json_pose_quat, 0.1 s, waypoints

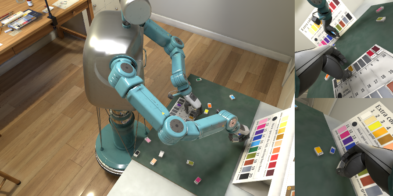R 624 -307 57, -1 0 -100, 99 11 -1, 28, tips 16 24 124, 21 67 126, 4 68 125. L 414 -159 65, 0 0 -100, -87 49 0, 30, tips 15 -23 125, 21 -68 125, 4 -69 126. Base. Camera 183 -962 1102, -1 66 -75, 100 2 1
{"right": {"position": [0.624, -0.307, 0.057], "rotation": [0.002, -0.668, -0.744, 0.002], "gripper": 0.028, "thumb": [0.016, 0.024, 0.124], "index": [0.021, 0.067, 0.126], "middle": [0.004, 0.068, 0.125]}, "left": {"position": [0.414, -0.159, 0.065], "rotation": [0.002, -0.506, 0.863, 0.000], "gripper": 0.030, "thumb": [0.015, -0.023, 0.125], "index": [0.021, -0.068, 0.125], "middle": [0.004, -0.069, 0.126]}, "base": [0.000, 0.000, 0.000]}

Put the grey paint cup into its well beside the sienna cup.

{"right": {"rotation": [-0.001, -0.673, -0.740, -0.001], "gripper": 0.013, "thumb": [0.016, 0.027, 0.123], "index": [0.021, 0.065, 0.125], "middle": [0.004, 0.066, 0.124]}, "left": {"rotation": [-0.001, -0.501, 0.865, 0.002], "gripper": 0.025, "thumb": [0.015, -0.026, 0.124], "index": [0.022, -0.066, 0.125], "middle": [0.004, -0.066, 0.125]}}
